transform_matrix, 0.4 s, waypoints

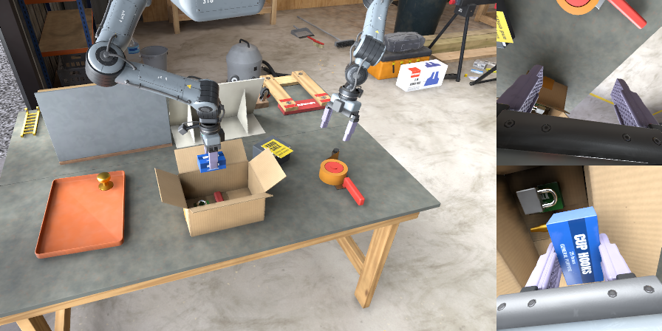R 299 -164 192, -1 -1 -100, -99 12 1, 50. L 414 260 268, 6 -25 -97, 97 23 0, 94. Base. Camera 1311 -503 999, -71 34 -62, 42 91 1
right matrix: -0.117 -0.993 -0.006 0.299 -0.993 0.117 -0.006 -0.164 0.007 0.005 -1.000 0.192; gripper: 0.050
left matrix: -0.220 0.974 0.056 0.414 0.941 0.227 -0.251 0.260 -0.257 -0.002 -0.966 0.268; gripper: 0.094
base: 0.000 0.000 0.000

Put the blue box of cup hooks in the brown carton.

right matrix: -0.117 -0.993 -0.005 0.339 -0.993 0.117 -0.004 -0.089 0.005 0.004 -1.000 0.086; gripper: 0.046
left matrix: -0.220 0.974 0.056 0.414 0.941 0.226 -0.252 0.260 -0.258 -0.003 -0.966 0.268
